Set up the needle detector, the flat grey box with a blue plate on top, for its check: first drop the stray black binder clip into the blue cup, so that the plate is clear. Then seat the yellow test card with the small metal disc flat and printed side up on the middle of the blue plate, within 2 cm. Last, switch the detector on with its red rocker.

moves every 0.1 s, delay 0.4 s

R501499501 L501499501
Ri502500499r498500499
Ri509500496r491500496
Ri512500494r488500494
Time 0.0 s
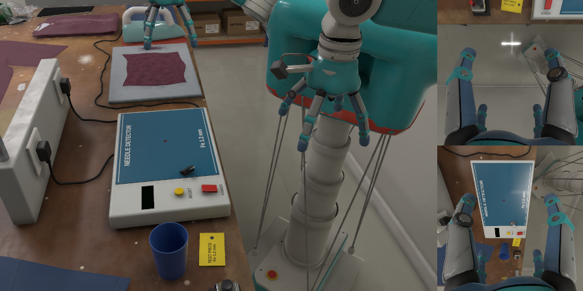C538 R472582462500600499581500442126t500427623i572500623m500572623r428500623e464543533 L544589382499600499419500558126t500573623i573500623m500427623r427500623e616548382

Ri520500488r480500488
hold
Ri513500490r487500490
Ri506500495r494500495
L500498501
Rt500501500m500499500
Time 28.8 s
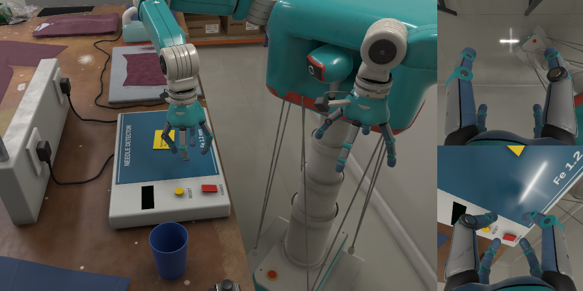C538 R486637423507599489599492490051t500467623i532500623m500531623r469500623e459569499 L567613397499600499419500558126t500573623i573500623m500427623r427500623e636555374

R511497487502493502500t500508498i491500498m500491498r509500498
R506497493501497501500t500498501i504500502m500505502r495500502
hold
R501499500
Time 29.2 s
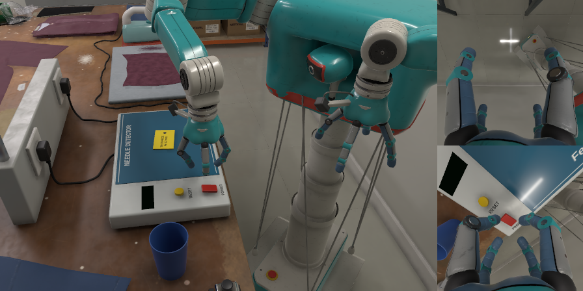C538 R495636410502600498599498511039t500472622i525500622m500525622r475500622e469570480 L567613397499600499419500558126t500573623i573500623m500427623r427500623e636555374

hold
hold
Ri501500500
R499500501t500504500i495500500m500496500r504500500
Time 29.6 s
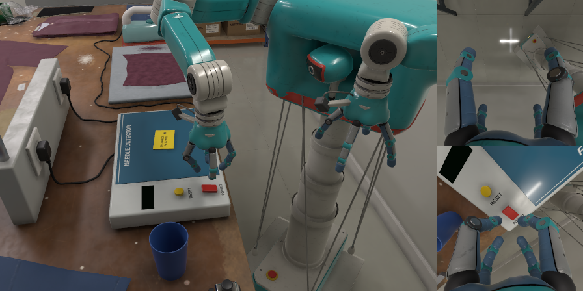C538 R497635407501600500599499515039t500473623i525500623m500525622r474500622e474570475 L567613397499600499419500558126t500573623i573500623m500427623r427500623e636555374

R493507501t500512500i488500500m500488500r512500500
R487515500m500488500r512500500
R485522499t500502499i495500498m500495498r505500498
R487524499t500507497i488500495m500488495r511500495
R492519500t500501500i497500499m500497499r503500499
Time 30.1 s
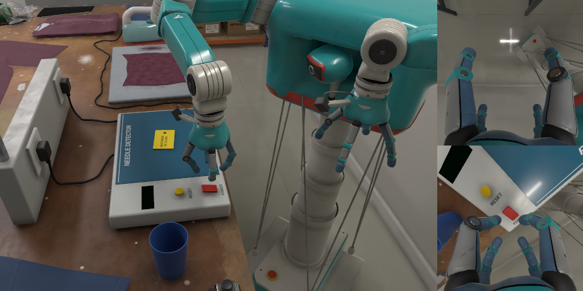C538 R497636407501600500599499515040t500473623i526500623m500527623r473500623e474570475 L567613397499600499419500558126t500573623i573500623m500427623r427500623e636555374

R498512501t500507498i491500497m500491497r509500497
R501507501t500509497i488500495m500488495r512500495
R501506501t500511494i485500492m500485492r515500492
R501506501t500497501i504500502m500504502r496500502
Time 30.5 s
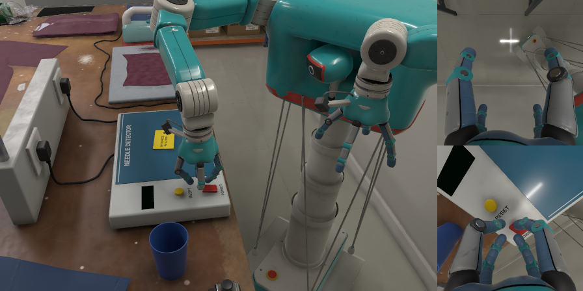C538 R491646406501600500599499515020t500482622i515500621m500515621r484500621e473576475 L567613397499600499419500558126t500573623i573500623m500427623r427500623e636555374

R501505501t500494504i509500505m500508505r491500505
R501503501m500509505
Rm500511506
Rm500513507
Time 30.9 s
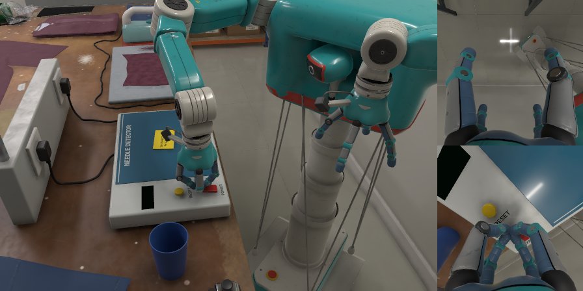C538 R490650406501600500599499515003t500491619i506500618m500507618r493500618e472578475 L567613397499600499419500558126t500573623i573500623m500427623r427500623e636555374

Rm500513506
R501498501m500514506
R501491501500499500500m500515506
R502482501t500496500i504500500m500520506r496500501
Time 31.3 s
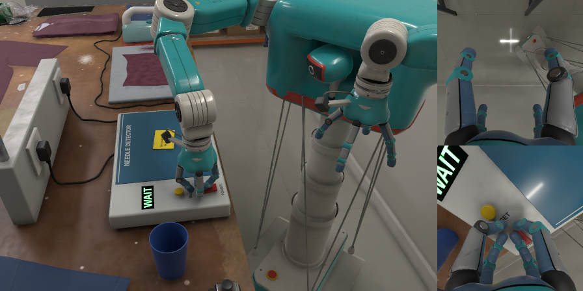C538 R490651406501600500599499515011t500485623i515500623m500509620r485500623e472579475 L567613397499600499419500558126t500573623i573500623m500427623r427500623e636555374

R501473503t500488500i513500500m500523502r488500501
R500467506t500480500i521500500m500518498r480500500
R499466512t500474500i527500500m500518497r474500500
R499469518t500472500i529500500m500520498r471500500e492478515
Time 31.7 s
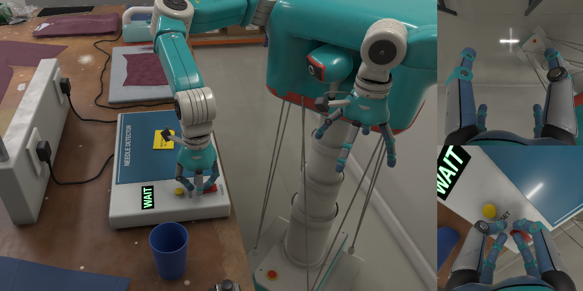C538 R490649406501600500599499516021t500484623i515500623m500519625r484500623e472578475 L567613397499600499419500558126t500573623i573500623m500427623r427500623e636555374

R499471522t500472500i530500500m500524499r470500500
R499473524t500472499i530500499m500527499r470500499
R499474525t500480500i524500499m500523499r476500499
R499474525
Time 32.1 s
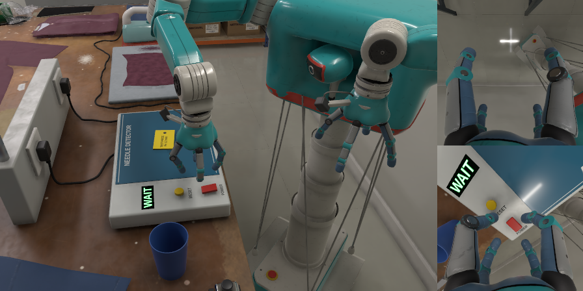C538 R490636410501600500599500516064t500462624i536500624m500540624r464500624e471571478 L567613397499600499419500558126t500573623i573500623m500427623r427500623e636555374

R499474525t500494499
R499474525
R499474525
R498474524
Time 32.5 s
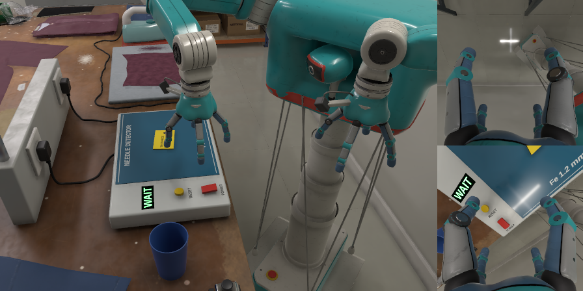C538 R490626419500600500599500516120t500433624i566500624m500566624r434500624e466563487 L567613397499600499419500558126t500573623i573500623m500427623r427500623e636555374

R499477522
R499480519
R500485514
R500489510
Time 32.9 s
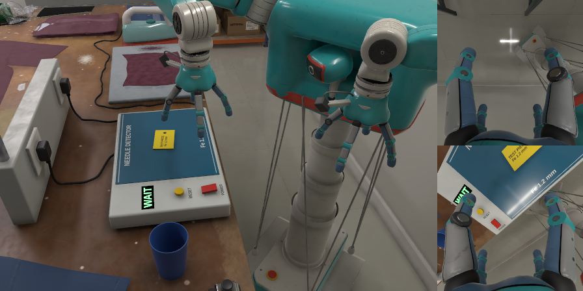C538 R489614431500600500599500516126t500427623i573500623m500573623r427500623e463557497 L567613397499600499419500558126t500573623i573500623m500427623r427500623e636555374

hold
R501497502
hold
hold
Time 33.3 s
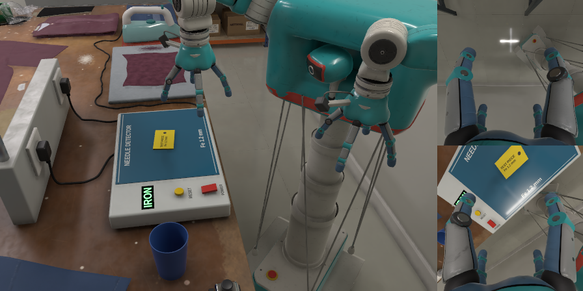C538 R489607438500600500599500516126t500427623i573500623m500573623r427500623e462553505 L567613397499600499419500558126t500573623i573500623m500427623r427500623e636555374

R500499501
hold
hold
hold
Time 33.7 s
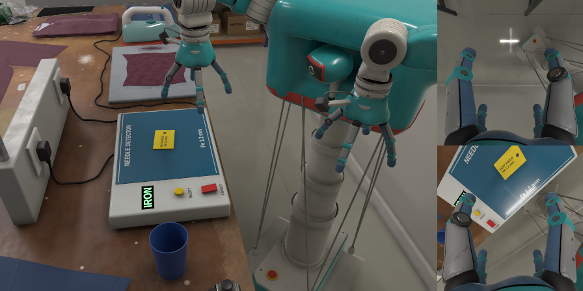C538 R489606438501600500599499516126t500427623i573500623m500573623r427500623e462552506 L567613397499600499419500558126t500573623i573500623m500427623r427500623e636555374

hold
hold
hold
hold
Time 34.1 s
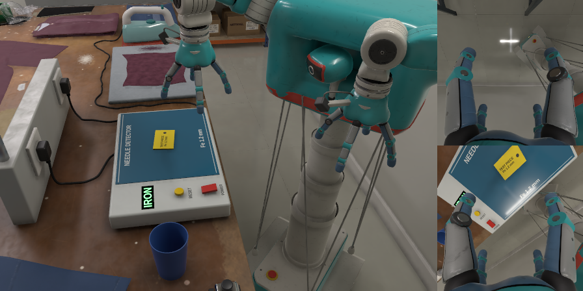C538 R489606438501600500599499516126t500427623i573500623m500573623r427500623e462553506 L567613397499600499419500558126t500573623i573500623m500427623r427500623e636555374

done
